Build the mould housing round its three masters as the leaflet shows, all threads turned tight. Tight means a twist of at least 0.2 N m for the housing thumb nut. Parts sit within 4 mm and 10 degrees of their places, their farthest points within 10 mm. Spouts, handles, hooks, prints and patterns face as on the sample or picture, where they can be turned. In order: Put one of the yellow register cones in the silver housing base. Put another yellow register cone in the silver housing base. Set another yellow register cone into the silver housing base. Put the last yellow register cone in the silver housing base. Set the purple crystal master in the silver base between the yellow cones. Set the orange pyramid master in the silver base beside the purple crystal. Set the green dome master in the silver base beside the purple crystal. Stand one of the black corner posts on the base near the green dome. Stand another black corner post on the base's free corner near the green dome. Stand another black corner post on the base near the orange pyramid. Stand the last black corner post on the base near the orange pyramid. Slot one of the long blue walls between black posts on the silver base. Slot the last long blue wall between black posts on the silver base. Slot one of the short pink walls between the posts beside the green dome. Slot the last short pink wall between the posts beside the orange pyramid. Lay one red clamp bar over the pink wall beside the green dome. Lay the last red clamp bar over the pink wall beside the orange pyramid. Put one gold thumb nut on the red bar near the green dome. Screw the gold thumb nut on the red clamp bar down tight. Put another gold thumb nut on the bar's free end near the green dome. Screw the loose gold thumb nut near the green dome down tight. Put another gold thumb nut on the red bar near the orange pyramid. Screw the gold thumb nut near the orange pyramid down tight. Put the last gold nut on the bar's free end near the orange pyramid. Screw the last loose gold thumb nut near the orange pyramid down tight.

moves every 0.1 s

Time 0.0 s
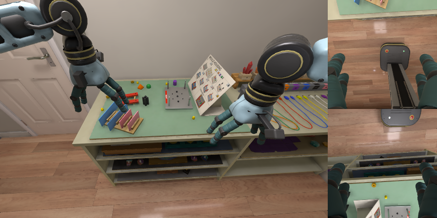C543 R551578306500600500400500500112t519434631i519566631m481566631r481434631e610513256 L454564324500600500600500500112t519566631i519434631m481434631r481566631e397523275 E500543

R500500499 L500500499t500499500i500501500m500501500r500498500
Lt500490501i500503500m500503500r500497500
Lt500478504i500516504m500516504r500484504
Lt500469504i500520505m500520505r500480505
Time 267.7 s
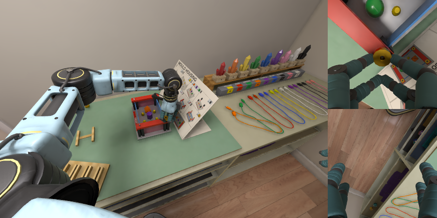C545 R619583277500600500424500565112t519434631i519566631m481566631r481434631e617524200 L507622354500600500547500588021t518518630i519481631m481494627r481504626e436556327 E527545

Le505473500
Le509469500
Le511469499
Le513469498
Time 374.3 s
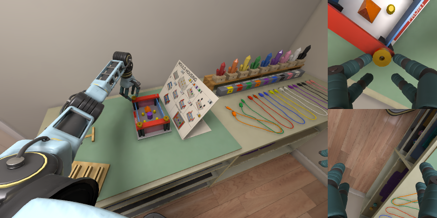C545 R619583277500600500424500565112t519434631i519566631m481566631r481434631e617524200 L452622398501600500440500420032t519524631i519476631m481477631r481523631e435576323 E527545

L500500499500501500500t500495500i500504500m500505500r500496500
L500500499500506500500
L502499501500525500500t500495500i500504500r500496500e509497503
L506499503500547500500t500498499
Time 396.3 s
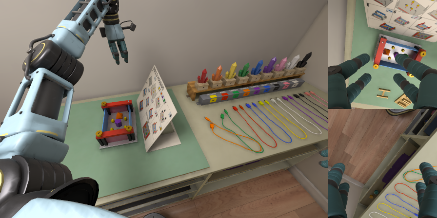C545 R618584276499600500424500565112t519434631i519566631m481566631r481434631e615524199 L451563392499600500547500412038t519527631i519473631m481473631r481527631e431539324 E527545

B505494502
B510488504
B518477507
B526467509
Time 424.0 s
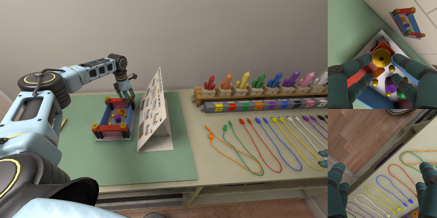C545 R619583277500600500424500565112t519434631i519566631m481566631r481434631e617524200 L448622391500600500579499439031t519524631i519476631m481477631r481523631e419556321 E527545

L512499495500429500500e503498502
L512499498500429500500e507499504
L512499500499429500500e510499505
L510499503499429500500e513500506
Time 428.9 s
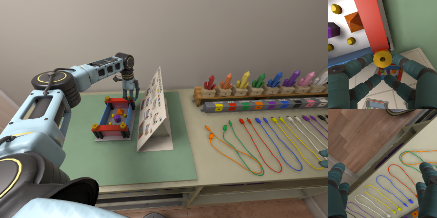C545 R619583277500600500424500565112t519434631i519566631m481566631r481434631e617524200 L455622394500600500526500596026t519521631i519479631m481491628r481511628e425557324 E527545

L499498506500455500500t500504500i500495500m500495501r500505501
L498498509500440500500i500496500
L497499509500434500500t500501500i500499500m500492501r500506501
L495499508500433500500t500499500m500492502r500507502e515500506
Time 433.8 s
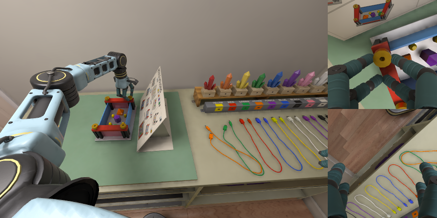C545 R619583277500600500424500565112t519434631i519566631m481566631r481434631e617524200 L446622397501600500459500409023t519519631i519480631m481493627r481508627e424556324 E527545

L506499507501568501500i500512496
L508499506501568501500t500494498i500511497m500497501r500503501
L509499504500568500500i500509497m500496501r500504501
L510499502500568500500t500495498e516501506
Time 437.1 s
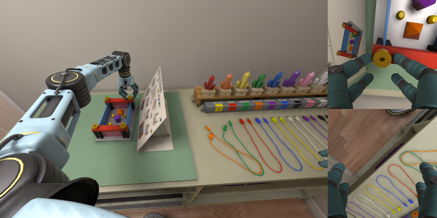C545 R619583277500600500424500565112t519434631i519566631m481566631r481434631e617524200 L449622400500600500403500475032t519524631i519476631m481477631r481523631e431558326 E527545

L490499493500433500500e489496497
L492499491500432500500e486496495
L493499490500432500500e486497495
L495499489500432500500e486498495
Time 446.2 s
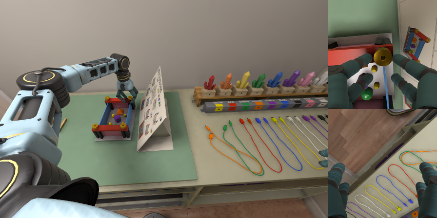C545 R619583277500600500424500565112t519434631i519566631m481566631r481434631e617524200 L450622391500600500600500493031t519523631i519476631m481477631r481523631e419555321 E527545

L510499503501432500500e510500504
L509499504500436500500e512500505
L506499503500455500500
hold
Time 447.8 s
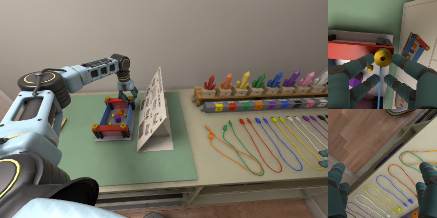C545 R619583277500600500424500565112t519434631i519566631m481566631r481434631e617524200 L450622391500600500600500499023t519520630i519481630m481491627r481509627e419556321 E527545

L490499502500568500500i500515495m500505499r500495499e502499502
L490499504500568500500e504501502
L491499506500568500500e506501502
L493499507500568500500e509502504
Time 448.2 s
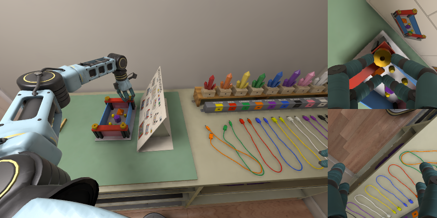C545 R619583277500600500424500565112t519434631i519566631m481566631r481434631e617524200 L447622392501600500566500425023t519519630i519481631m481493627r481506627e419555321 E527545

L495500508500568500500e513502507
L498500509500568500500
L500500510501568500500
L502499509501568500500t500491497m500501499r500499499
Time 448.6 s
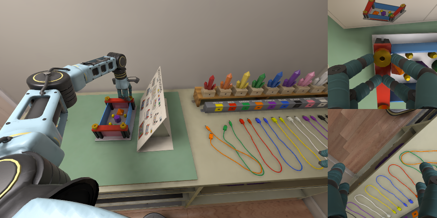C545 R619583277500600500424500565112t519434631i519566631m481566631r481434631e617524200 L446622396501600500489500401023t519519630i519481631m481493627r481506627e423556323 E527545

L504499509501568501500
L506500507500568501500t500492498i500515495
L508500506500568500500t499491497i500516494m500502499
L509500504500568500500r500498499e517499504
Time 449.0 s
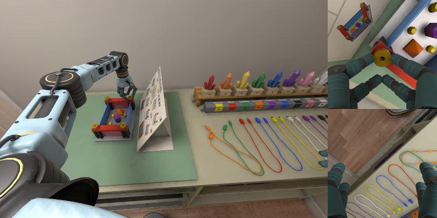C545 R619583277500600500424500565112t519434631i519566631m481566631r481434631e617524200 L447622399500600500425500434023t519519630i519480631m481492627r481507627e429558325 E527545

L510500502501568500500
L511499500501568500500i500517494m500503499
L511500498500568500500
L510500495500568500500
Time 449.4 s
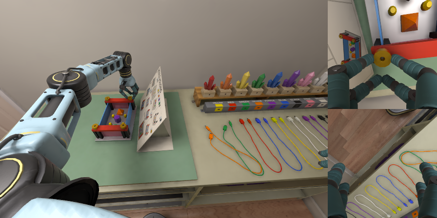C545 R619583277500600500424500565112t519434631i519566631m481566631r481434631e617524200 L451622400500600500402500522023t518519630i519481631m481493627r481506627e432558326 E527545

L509500493500568500500
L508500491501567500500
L506500490500567500500e492497497
L504500489500568500500e491496498
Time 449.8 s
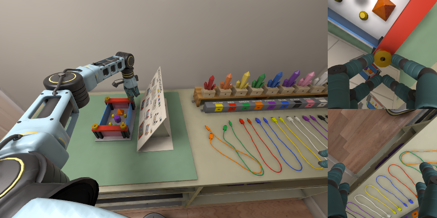C545 R619583277500600500424500565112t519434631i519566631m481566631r481434631e617524200 L454623398500600500450500587023t518520630i519481631m481493627r481506627e430558325 E527545

L502500488500568500500
L500500488500564499500
L499500492500544499500
L499500495500522500500
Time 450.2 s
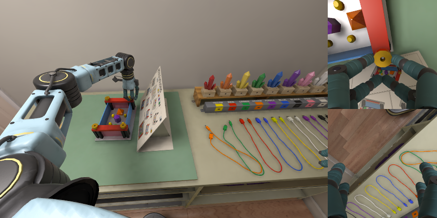C545 R619583277500600500424500565112t519434631i519566631m481566631r481434631e617524200 L455622394500600500524500597023t518520630i519481631m481493627r481506627e425557324 E527545

L500500498
L500500499500501500500
hold
hold
L500500499500499500500t500492498i500512496m500502499
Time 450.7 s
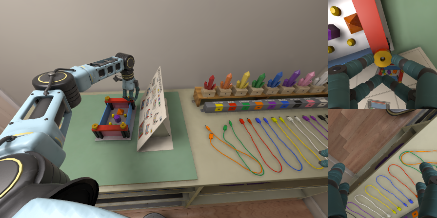C545 R619583277500600500424500565112t519434631i519566631m481566631r481434631e617524200 L455622394500600500529500596023t518520630i519481631m481493627r481506627e425557324 E527545

L500500500500494500500t500497500i500504499m500501500r500499500
L501500503500475500500t500501500i500499500m500499500r500501500
L501500507500453499500t500503500i500497500m500497500r500503500
L499500509500437499500t500503500i500497500m500496500r500504500e516500507
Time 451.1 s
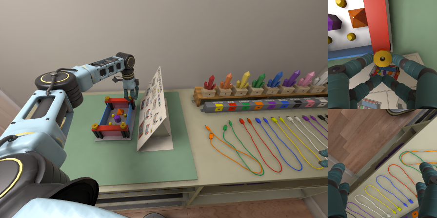C545 R619583277500600500424500565112t519434631i519566631m481566631r481434631e617524200 L455622396500600500503500600027t518522631i519479631m481492627r481508627e427558325 E527545

L497500510500430500500m500497500e518501506
L494499509500428500500m500495501r500505501e516499505
L492499507500428500500m500491503r500509503
L491499505500428500500m500490503r500510503
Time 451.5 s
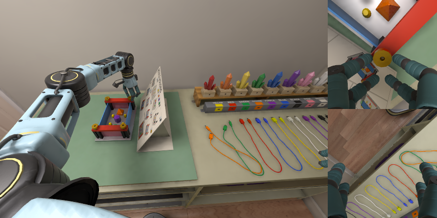C545 R619583277500600500424500565112t519434631i519566631m481566631r481434631e617524200 L453623399501600500425501567030t518523631i519477631m481486628r481513628e432558326 E527545

L489500503500428500500i500499500m500491503r500509503
L489499501500428500500r500506502
L488499498500428501500r500504501
L488499496500428501500m500498500e493497498
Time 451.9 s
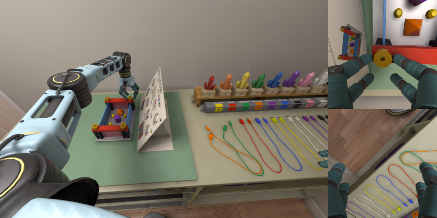C545 R619584277500600500424500565112t519434631i519566631m481566631r481434631e617525200 L450623400501600500400501495031t518523631i519476631m481478631r481522631e432559326 E527545

L489500493500428500500e489495498
L490499491500428500500m500499500
L493499489500428500500
L495499488500428500500
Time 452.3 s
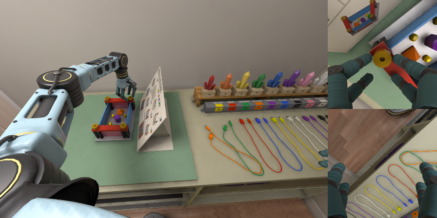C545 R619583277500600500424500565112t519434631i519566631m481566631r481434631e617524200 L446623398500600500450500413031t518523631i519476631m481477631r481523631e426557324 E527545

L497499487500428500500
L499499487500428500500
L503499487500428500500e490495497
L505499489500428500500
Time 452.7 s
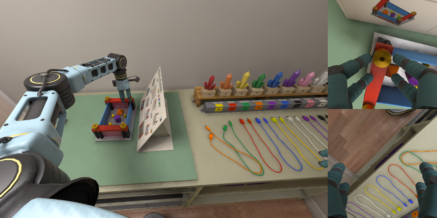C545 R619583277500600500424500565112t519434631i519566631m481566631r481434631e617524200 L446623394500600500525500403031t518523631i519476631m481477631r481523631e421556322 E527545

L507499490500428500500
L509499491500428500500
L510499493500428500500
L511500496500427500500e504499502
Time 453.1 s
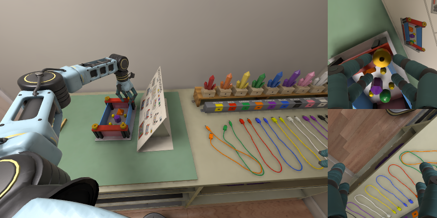C545 R619583277500600500424500565112t519434631i519566631m481566631r481434631e617524200 L449622391500600500595500469031t518523631i519476631m481477631r481523631e419556321 E527545

L511500499500428500500e508498504
L511499502500428500500e511498505
L510498503500432500500e512498506
L507499503500452500500e510499504
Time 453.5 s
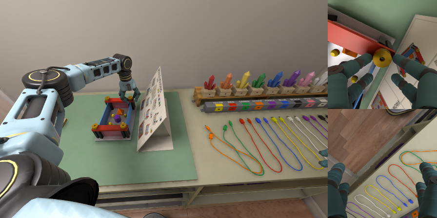C545 R619583277500600500424500565112t519434631i519566631m481566631r481434631e617524200 L453622392500600499584500554031t518523631i519476631m481477631r481523631e422555323 E527545

L503499501e506501502
hold
hold
hold
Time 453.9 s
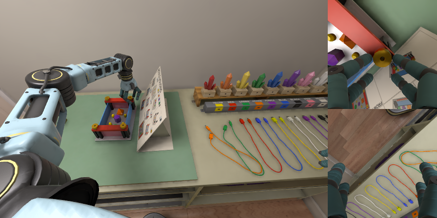C545 R619583277500600500424500565112t519434631i519566631m481566631r481434631e617524200 L454622392500600499572500570031t518523631i519476631m481477631r481523631e423555323 E527545

hold
hold
L500500499
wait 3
Lt500491500i500505500m500509500r500496500
L499499498501505500500
L496499497501525500500t500496500m500504500r500496500
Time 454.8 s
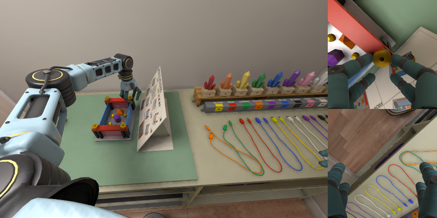C545 R619583277500600500424500565112t519434631i519566631m481566631r481434631e617524200 L454623392500600500572500570026t518520631i519478631m481480631r481522631e423555323 E527545

L492499495501548501500t500502500i500499500m500504500r500496500
L489499495500564501500r500496500
L487500497500570500500r500496500e495500499
L488500499499572500500t500493498i500509498m500506498r500494498e498498499
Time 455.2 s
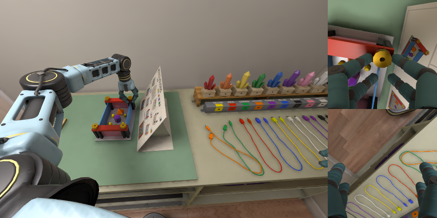C545 R619583277500600500424500565112t519434631i519566631m481566631r481434631e617524200 L451622391500600500600500508028t518521632i519477631m481486631r481516631e420555322 E527545

L488500501500573500500t500483494i500524491m500520491r500481491
L489499503500573500500t500474488i500535482m500531481r500470482
L490499506500573500500t500473486i500537478m500528480r500472481
L491499508500573500500t500473487i500538478m500524483r500475484
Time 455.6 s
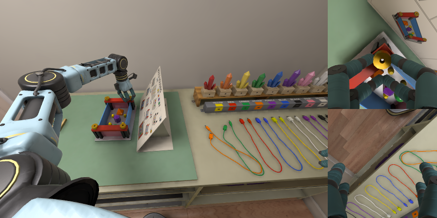C545 R619583277500600500424500565112t519434631i519566631m481566631r481434631e617524200 L447623392500600500568500427021t518518630i519481631m481496627r481506626e419556321 E527545

L493498509500573500500
L495498510500573500500e516500507
L497499511500570500500i500537478
L499498509501559500500
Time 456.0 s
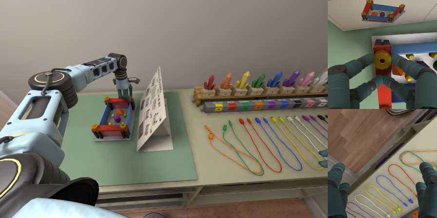C545 R619583277500600500424500565112t519434631i519566631m481566631r481434631e617524200 L446623396500600500496500400021t519518630i519481631m481496627r481506627e424557323 E527545

L500498507501546500500
L501498506501537500500
L501498505500533500500
L502498504500533500500
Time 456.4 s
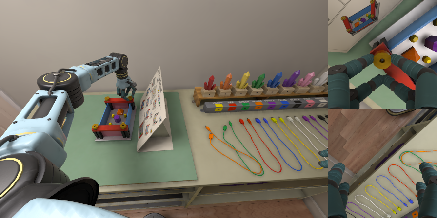C545 R619583277500600500424500565112t519434631i519566631m481566631r481434631e617524200 L447623399500600500438500422021t519518630i519481631m481496627r481506627e427558325 E527545

L503498504500533500500
L504498504501533500500
L504498503501533500500
L504498503500533500500
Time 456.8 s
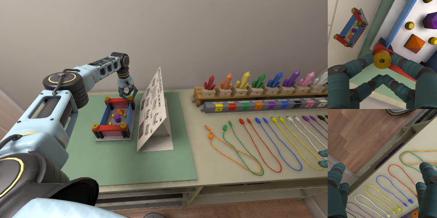C545 R619583277500600500424500565112t519434631i519566631m481566631r481434631e617524200 L448623400500600500412500453021t519518630i519481631m481496627r481506627e430559326 E527545

L505498503500533500500
L505498502500532500500
L505498501501532500500e506497503
L506498501501533500500
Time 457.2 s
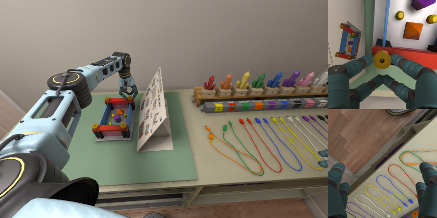C545 R619583277500600500424500565112t519434631i519566631m481566631r481434631e617524200 L449623400500600500401500487021t519518630i519481631m481496627r481506627e432559326 E527545

L506498501500533500500
L506498500500533500500
L507498499500533500500
L507498499501533500500
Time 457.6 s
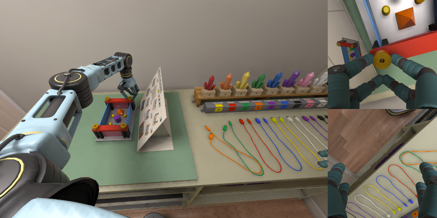C545 R619584277500600500424500565112t519434631i519566631m481566631r481434631e617525200 L451624400500600500405500532021t519518630i519481631m481496627r481506627e433559327 E527545

L507498498500533500500
L506498497500533500500
L506498496500533500500
L506498495500533500500t499474488i501538478
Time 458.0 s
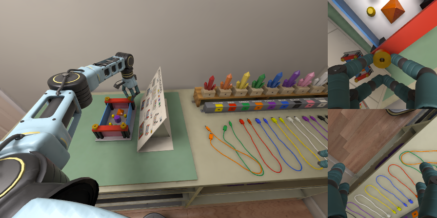C545 R619584277500600500424500565112t519434631i519566631m481566631r481434631e617525200 L453624399500600500422500563021t519518630i519481631m481496627r481506627e432559326 E527545

L505498495500532500500i501538478e498497499
L504498496500526499500i501538477
L503498496501519499500i501537478
L500499499500497500500i501537478
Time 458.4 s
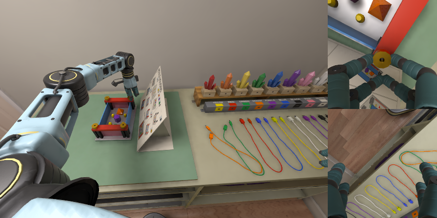C545 R619583277500600500424500565112t519434631i519566631m481566631r481434631e617524200 L454622398500600500451500587021t519518630i519481631m481496627r481506627e430557326 E527545

Li501538477
Li502538477
Li502538477
Li502538477
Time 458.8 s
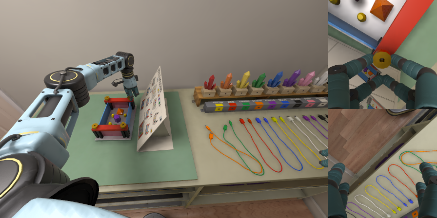C545 R619583277500600500424500565112t519434631i519566631m481566631r481434631e617524200 L454623398500600500445500583021t518518630i519481631m481496627r481506627e431557326 E527545

L501499498500502500500i502538477
L503498497501512500500i502538477
L504498495501524500500i502538477
L505497494501533500500i502538477
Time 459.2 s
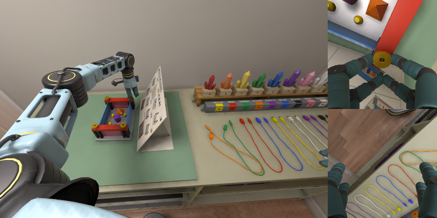C545 R619583277500600500424500565112t519434631i519566631m481566631r481434631e617524200 L454622398500600500456500590021t519518630i519481631m481496627r481506627e430557325 E527545

L504497493500535500500i502538477
L504497495500525500500i502538477
Li502538477
Li502538477
